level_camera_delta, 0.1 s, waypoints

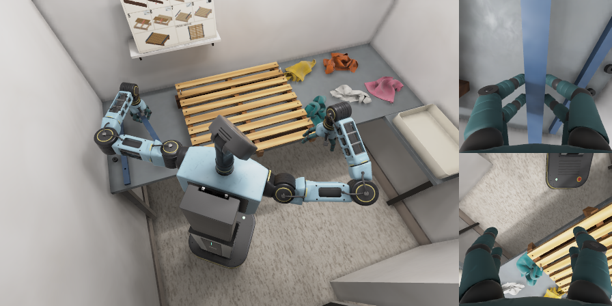R 424 930 559, 0 100 0, -95 0 30, 112, tips 19 -66 131, 19 66 131, -19 66 131, -19 -66 131. L -474 1107 818, 0 100 -1, -84 -1 -55, 23, tips 19 19 130, 19 -20 131, -19 -20 131, -19 19 131. Base. Camera 1245, 2 88 47, 100 -2 0

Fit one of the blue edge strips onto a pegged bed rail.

R500500500500500500500i500500500 L567483530501488499485t500480491i500533483m500533483r500468483 B499500500
